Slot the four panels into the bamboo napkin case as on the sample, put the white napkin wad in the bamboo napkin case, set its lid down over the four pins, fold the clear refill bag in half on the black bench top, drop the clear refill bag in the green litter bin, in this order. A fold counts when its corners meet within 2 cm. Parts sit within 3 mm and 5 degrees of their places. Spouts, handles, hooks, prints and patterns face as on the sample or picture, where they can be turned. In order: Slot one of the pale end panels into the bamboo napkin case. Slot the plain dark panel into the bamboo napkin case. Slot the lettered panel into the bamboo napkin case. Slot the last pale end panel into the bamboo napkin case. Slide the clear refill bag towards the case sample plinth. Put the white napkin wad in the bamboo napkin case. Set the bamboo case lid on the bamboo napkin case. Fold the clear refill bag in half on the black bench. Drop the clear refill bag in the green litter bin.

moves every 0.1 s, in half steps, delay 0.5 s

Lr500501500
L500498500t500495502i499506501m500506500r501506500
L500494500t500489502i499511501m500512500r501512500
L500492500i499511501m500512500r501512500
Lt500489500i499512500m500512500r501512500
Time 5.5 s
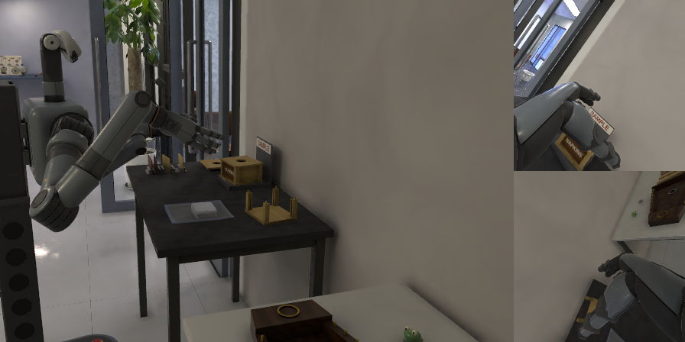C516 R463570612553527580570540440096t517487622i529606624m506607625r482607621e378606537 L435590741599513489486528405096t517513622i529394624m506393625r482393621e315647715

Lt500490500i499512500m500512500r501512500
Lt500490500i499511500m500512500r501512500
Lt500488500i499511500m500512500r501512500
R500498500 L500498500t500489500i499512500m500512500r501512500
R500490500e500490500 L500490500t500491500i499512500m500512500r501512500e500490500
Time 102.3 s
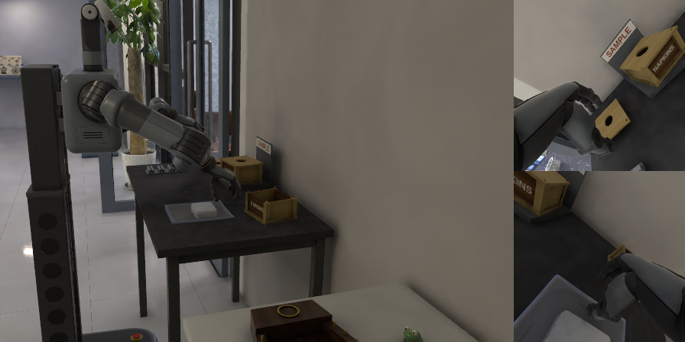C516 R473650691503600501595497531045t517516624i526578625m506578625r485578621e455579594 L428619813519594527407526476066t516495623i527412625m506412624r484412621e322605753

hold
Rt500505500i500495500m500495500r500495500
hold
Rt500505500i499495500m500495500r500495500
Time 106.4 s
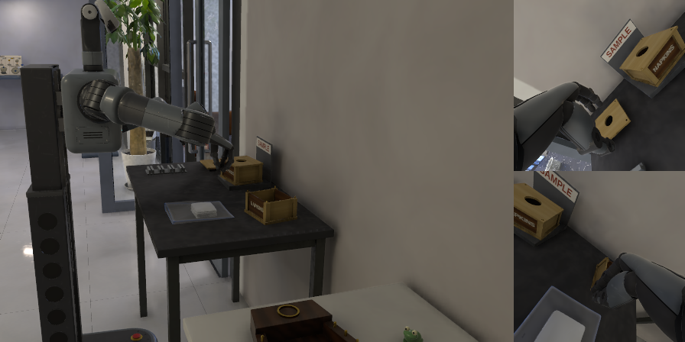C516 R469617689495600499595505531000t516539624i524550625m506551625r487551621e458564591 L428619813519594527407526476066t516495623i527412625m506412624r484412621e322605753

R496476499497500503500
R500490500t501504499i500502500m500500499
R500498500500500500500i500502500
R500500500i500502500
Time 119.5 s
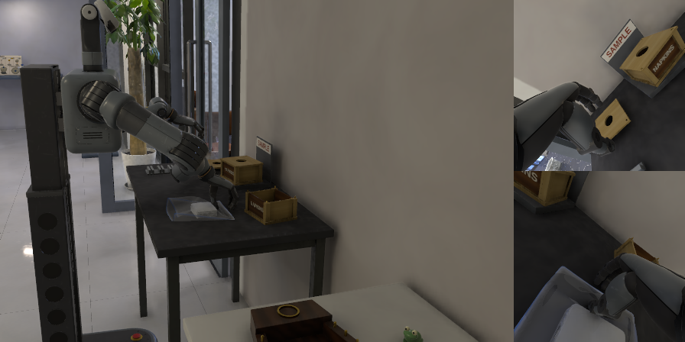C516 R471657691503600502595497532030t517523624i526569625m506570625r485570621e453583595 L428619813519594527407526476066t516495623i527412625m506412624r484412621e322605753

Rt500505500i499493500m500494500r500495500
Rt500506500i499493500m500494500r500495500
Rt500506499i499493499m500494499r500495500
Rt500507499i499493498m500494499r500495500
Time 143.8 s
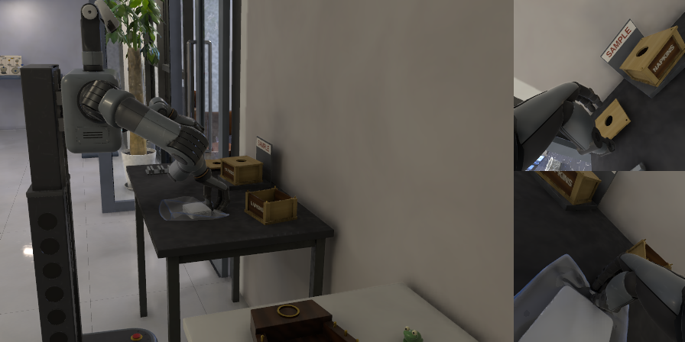C516 R463657685496600498585505552005t517536624i524558625m506557625r486558621e453577588 L428619813519594527407526476066t516495623i527412625m506412624r484412621e322605753

R500502500t502517495i499491497m500494497
Rt503524491i499488495m500492496
Rt503525491i499488495m500491496
hold
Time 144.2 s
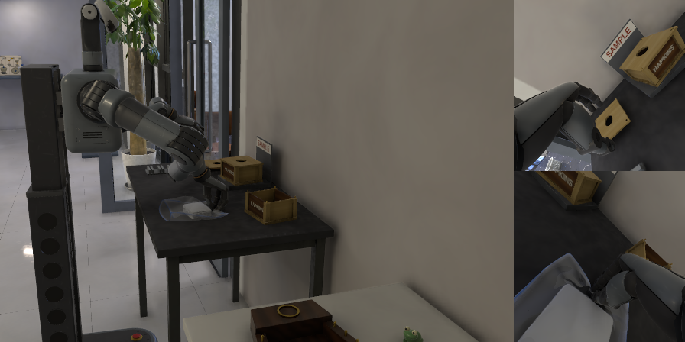C516 R463657685496600498585505552000t517538625i524553626m506552626r487551621e453577588 L428619813519594527407526476066t516495623i527412625m506412624r484412621e322605753

hold
R502494501
R502488501
R503480503
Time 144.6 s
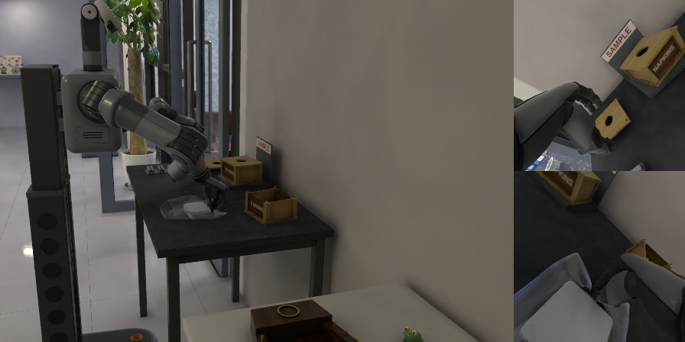C516 R463657685496600497585505552000t516540625i524548624m506551626r487547621e453577588 L428619813519594527407526476066t516495623i527412625m506412624r484412621e322605753

R501476503
R502478501
R504482501
R502490501
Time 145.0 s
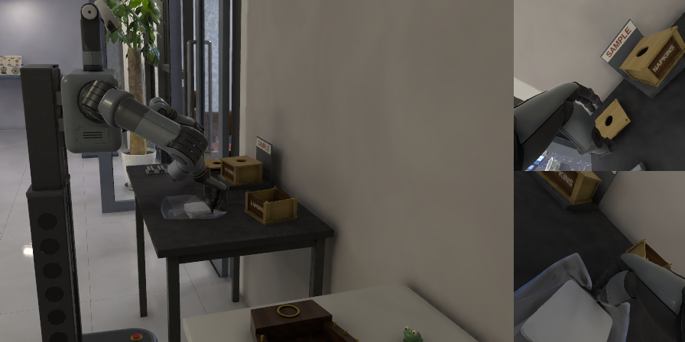C516 R463656685496600497585505552000t516540625i524548624m506551626r487547621e453577588 L428619813519594527407526476066t516495623i527412625m506412624r484412621e322605753

hold
hold
hold
hold
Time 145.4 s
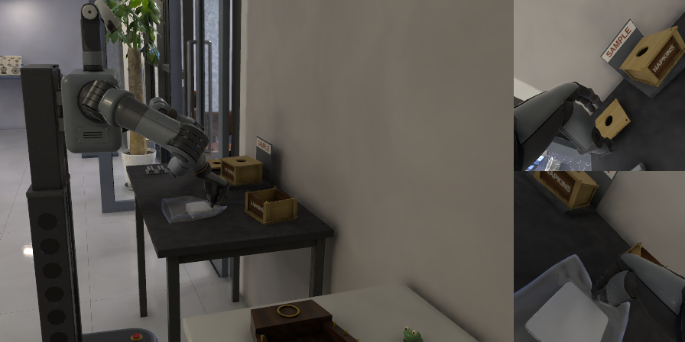C516 R464652685496600498585505552000t516540625i524548624m506551626r487547621e454574587 L428619813519594527407526476066t516495623i527412625m506412624r484412621e322605753

hold
R504488501500502500500
R509476505500506500500
R513466507500508500500e510480508
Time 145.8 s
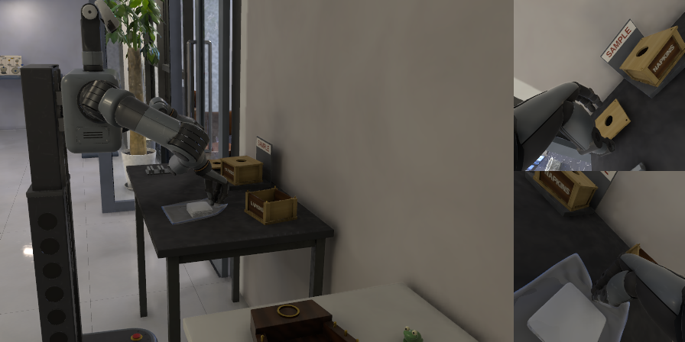C516 R464651686496600497585505552000t516540625i524548624m506551626r487547621e454574587 L428619813519594527407526476066t516495623i527412625m506412624r484412621e322605753

R513460507500510500500
R514454507500510500500
R513452507499508502500
R509448505499508502500
R507446505499508502500e509470503
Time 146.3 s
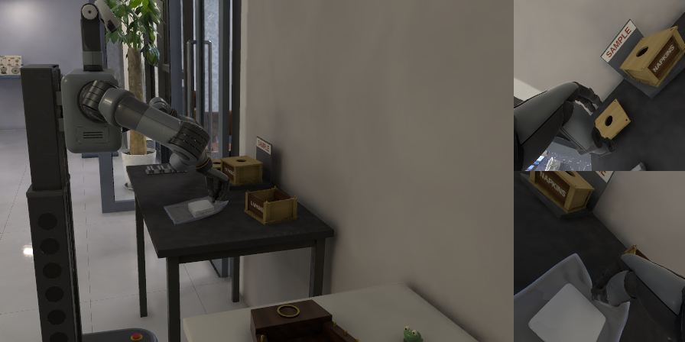C516 R465648686495600498587505550000t516540625i524548624m506551626r487547621e454573587 L428619813519594527407526476066t516495623i527412625m506412624r484412621e322605753

R504444501497506501500
R500442500497504503500
R497440501499504504500
R496440501
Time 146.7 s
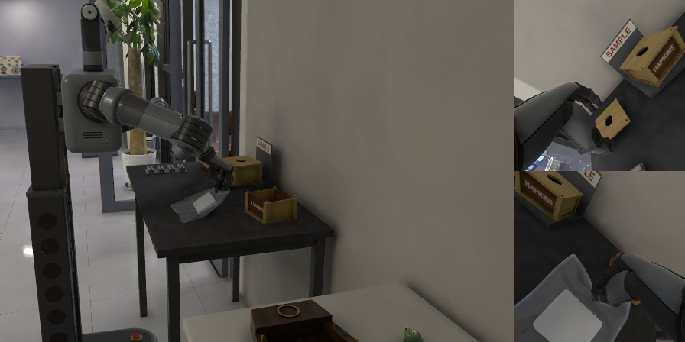C516 R468636688494600498590506543000t516540625i524548624m506551626r487547621e457568589 L428619813519594527407526476066t516495623i527412625m506412624r484412621e322605753

R496442499499502504500e504466499
R496440499499504504500e505464504
R496440501497504503500e505466504
R496440501497502503500e504468506
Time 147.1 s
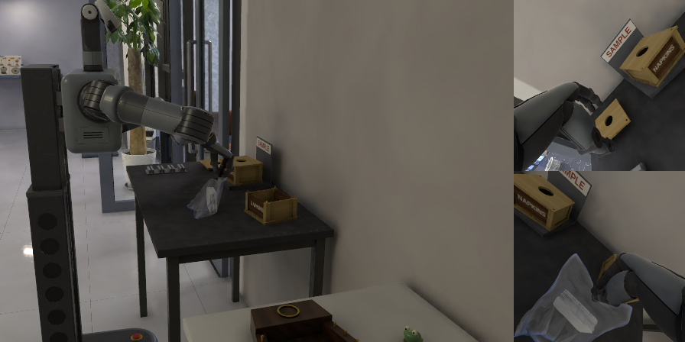C516 R468624688492600497592508540000t516540625i524548624m506551626r487547621e458561589 L428619813519594527407526476066t516495623i527412625m506412624r484412621e322605753

R496440501499502504500e503470503
R496444499499502504500e502472501
R496454499499502504500e502476501
R498468499
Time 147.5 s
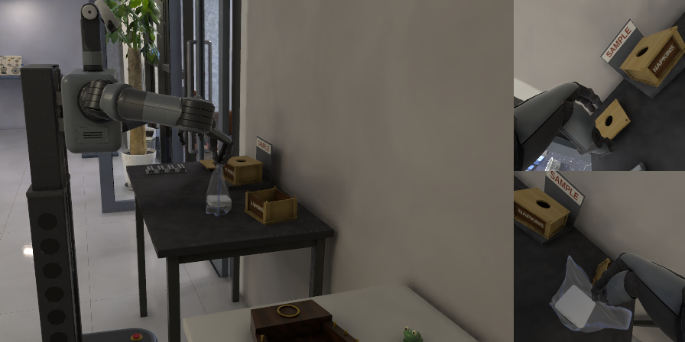C516 R467611688490599496592510537000t516540625i524548624m506552626r487547621e459554589 L428619813519594527407526476066t516495623i527412625m506412624r484412621e322605753

R500484500
hold
hold
hold
